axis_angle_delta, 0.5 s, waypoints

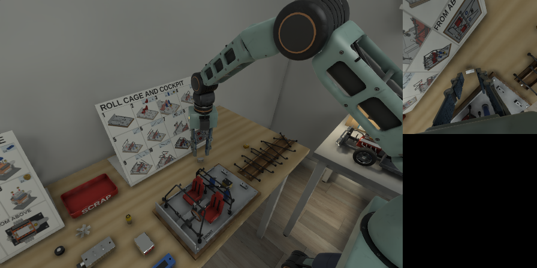R 610 -10 63, 0 0 -100, -57 -82 0, 37. Base. Camera 170 442 596, 57 -58 -59, -69 -72 4

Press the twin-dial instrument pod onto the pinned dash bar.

position: 0.0 0.1 -3.4; rotation: 0.07 0.70 0.71 0.7
